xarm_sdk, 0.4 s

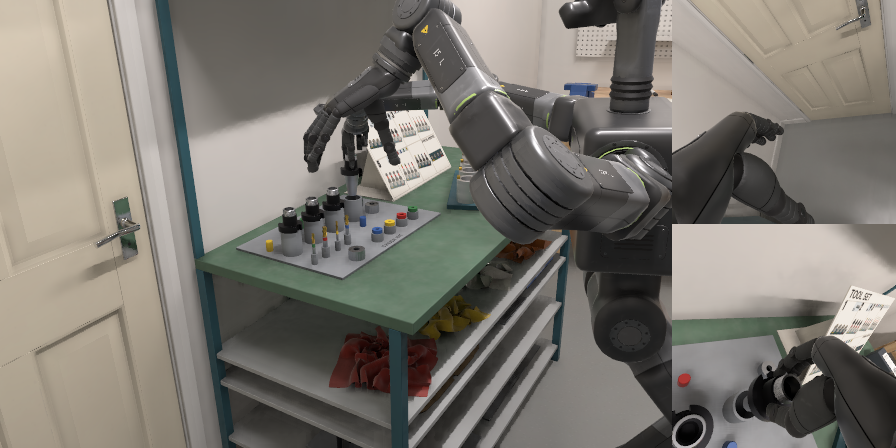R 631 -505 185, 0 0 -100, 37 -93 0, 29, tips 16 25 124, 25 68 125, 7 69 125, -10 42 56, -22 42 51. L 408 291 422, 0 0 -100, -97 -25 0, 96, tips 15 12 123, 21 -106 124, 4 -106 125, -13 -107 122, -28 -104 102. Base. Camera 180 1141 668, 27 -89 -37, -96 -27 -5
right.set_servo_cartesian([631.0, -505.3, 185.2, 179.9, 0.0, 21.8])
right.set_gripper_position(254)
right.move_thumb(15.6, 24.6, 124.1)
right.move_index(24.6, 67.7, 125.4)
right.move_middle(7.0, 68.9, 125.4)
right.move_ring(-9.9, 42.1, 56.1)
right.move_little(-21.9, 41.9, 50.9)
left.set_servo_cartesian([407.9, 291.1, 421.9, -179.9, 0.2, -75.7])
left.set_gripper_position(850)
left.move_thumb(15.1, 12.0, 123.1)
left.move_index(21.1, -105.7, 124.2)
left.move_middle(4.0, -106.2, 125.3)
left.move_ring(-12.5, -106.9, 121.5)
left.move_little(-28.1, -104.4, 102.2)
base.move(0.0, 0.0, 0.0)

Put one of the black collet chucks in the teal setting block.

right.set_servo_cartesian([631.2, -505.1, 193.7, 179.8, 0.0, 21.8])
right.set_gripper_position(123)
right.move_thumb(20.2, 62.7, 108.0)
right.move_index(20.9, 46.2, 117.7)
right.move_middle(5.4, 50.1, 116.4)
right.move_ring(-10.3, 41.5, 56.7)
right.move_little(-21.5, 41.9, 50.8)
left.set_servo_cartesian([407.3, 291.3, 422.0, -179.9, 0.1, -75.7])
